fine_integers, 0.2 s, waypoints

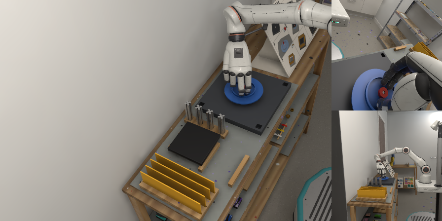R 628 68 87, -1 0 -100, -50 86 1, 35, tips 21 38 177, 33 94 178, 9 95 178, -14 57 94, -31 56 85. Base. Camera 158 1031 1159, 47 -48 -74, -81 -57 -15
62812,6803,8742,8170,-30213,-59,3489,2106,3849,17692,3343,9441,17787,932,9495,17811,-1425,5701,9363,-3062,5568,8471,0,0,0

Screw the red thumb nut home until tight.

62748,6838,8616,8183,-30171,-10,3190,2105,4197,17692,3343,9239,17788,932,9193,17810,-1427,5701,9399,-3033,5570,8477,6,-5,0
